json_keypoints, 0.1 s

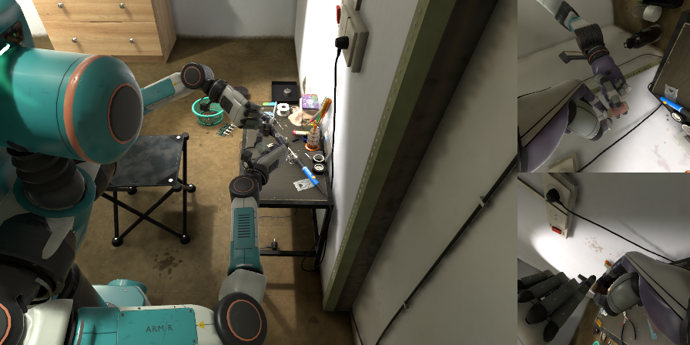R 491 419 625, -26 96 6, 96 26 -7, 12, tips 16 33 122, 23 60 122, 7 60 122, -8 28 64, -17 31 56. L 486 427 657, 90 18 -39, -17 98 5, 0, tips 15 -38 121, 15 -65 123, 7 -33 70, -8 -28 65, -16 -31 56. Camera 486 -317 1223, -2 70 -72, 100 2 0
{"right": {"points": [521.9, 303.4, 618.1, 475.5, 414.9, 626.5, 506.5, 423.3, 624.2], "thumb": [15.6, 33.1, 121.6], "index": [23.2, 60.3, 122.4], "middle": [7.3, 60.2, 122.3], "ring": [-7.8, 28.5, 64.1], "little": [-16.7, 30.7, 56.2]}, "left": {"points": [377.6, 405.9, 704.1, 484.3, 437.1, 657.8, 487.7, 417.5, 656.8], "thumb": [15.4, -38.0, 121.4], "index": [15.3, -65.0, 122.6], "middle": [6.9, -32.6, 70.5], "ring": [-8.0, -28.2, 65.2], "little": [-16.2, -30.8, 56.5]}}

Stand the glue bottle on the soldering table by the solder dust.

{"right": {"points": [522.1, 303.1, 618.5, 481.3, 416.1, 626.5, 501.0, 421.5, 625.1], "thumb": [20.2, 68.0, 102.5], "index": [21.2, 43.0, 116.5], "middle": [4.6, 42.9, 113.5], "ring": [-8.2, 29.5, 63.6], "little": [-16.0, 30.5, 56.9]}, "left": {"points": [376.7, 419.8, 704.0, 486.1, 438.4, 657.0, 487.2, 417.9, 656.1], "thumb": [20.6, -71.4, 101.2], "index": [22.6, -27.7, 106.7], "middle": [6.9, -31.9, 71.1], "ring": [-8.2, -28.3, 63.2], "little": [-16.0, -30.9, 58.2]}}
